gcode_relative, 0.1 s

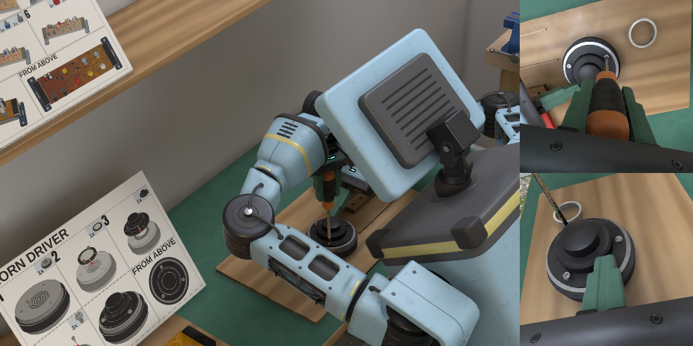R 488 -89 68, -1 84 -54, 100 1 1, 0. L 443 -12 200, -1 1 -100, 44 90 0, 29. Base. Camera -456 1145 1360, 55 -58 -60, -76 -64 -7

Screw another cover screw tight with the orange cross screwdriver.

T2 G91 G1 X0.0 Y0.0 Z0.0 A-0.1 B0.1 C-2.4 S0.0
